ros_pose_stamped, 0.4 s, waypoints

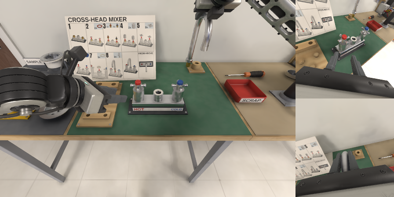R 646 -204 298, 83 -2 -56, -3 -100 0, 22. L 410 85 139, 58 -56 -59, -70 -72 0, 40. Base. Head -1 44. Camera 122 -1 399, 72 -1 -69, -2 -100 0
right_pose: {position: {x: 0.6464, y: -0.2038, z: 0.2984}, orientation: {x: 0.882, y: -0.011, z: 0.471, w: 0.007}}
right_gripper: {position: 0.0218}
left_pose: {position: {x: 0.4095, y: 0.0854, z: 0.1389}, orientation: {x: 0.826, y: -0.336, z: 0.420, w: 0.169}}
left_gripper: {position: 0.0395}
base: {forward: 0.0000, left: 0.0000, turn_left: 0.000}
head: {pan: -0.018, tilt: 0.767}

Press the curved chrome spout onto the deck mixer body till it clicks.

right_pose: {position: {x: 0.5703, y: -0.1393, z: 0.3130}, orientation: {x: 0.883, y: -0.011, z: 0.469, w: 0.006}}
right_gripper: {position: 0.0114}
left_pose: {position: {x: 0.4169, y: 0.1027, z: 0.1411}, orientation: {x: 0.820, y: -0.349, z: 0.417, w: 0.177}}
base: {forward: 0.0001, left: 0.0000, turn_left: 0.000}
